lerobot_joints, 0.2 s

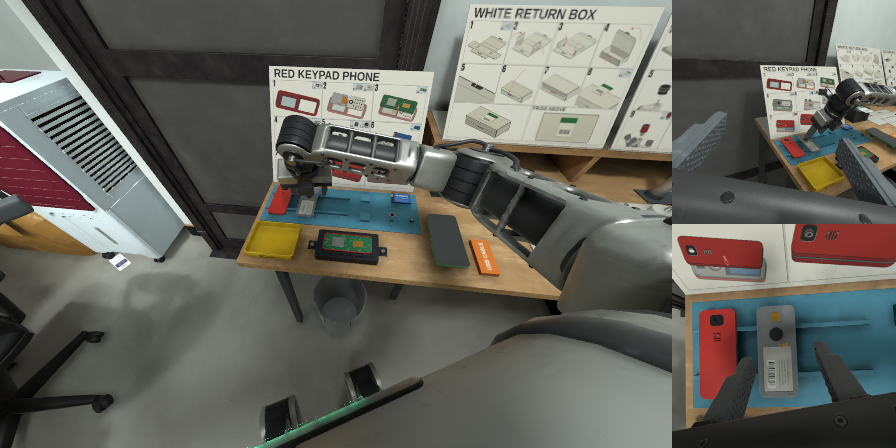R joints 66 23 -72 90 -137 92 76, 544 -104 862, 40 -12 -91, -28 -96 1, 60. L joints 7 37 30 117 -74 73 -47, 428 281 1085, 59 -80 -7, -80 -58 -13, 110. Torso joints 379. Base. Camera 113 -25 1248, 61 -21 -77, -33 -95 0
{"right_j1.pos": 65.8, "right_j2.pos": 23.2, "right_j3.pos": -72.1, "right_j4.pos": 90.0, "right_j5.pos": -136.7, "right_j6.pos": 92.1, "right_j7.pos": 76.0, "right_grip.pos": 55, "left_j1.pos": 7.0, "left_j2.pos": 37.0, "left_j3.pos": 29.6, "left_j4.pos": 116.6, "left_j5.pos": -73.9, "left_j6.pos": 72.8, "left_j7.pos": -47.0, "left_grip.pos": 100, "t1.pos": 379.0, "forward.pos": 0.0, "left.pos": 0.0, "turn_left.pos": 0.0}

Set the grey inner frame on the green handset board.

{"right_j1.pos": 65.7, "right_j2.pos": 19.6, "right_j3.pos": -72.1, "right_j4.pos": 84.0, "right_j5.pos": -138.9, "right_j6.pos": 92.5, "right_j7.pos": 80.9, "right_grip.pos": 55, "left_j1.pos": 7.0, "left_j2.pos": 37.0, "left_j3.pos": 29.7, "left_j4.pos": 116.6, "left_j5.pos": -73.9, "left_j6.pos": 72.8, "left_j7.pos": -47.0, "left_grip.pos": 100, "t1.pos": 379.0, "forward.pos": -0.1, "left.pos": 0.0, "turn_left.pos": 0.0}
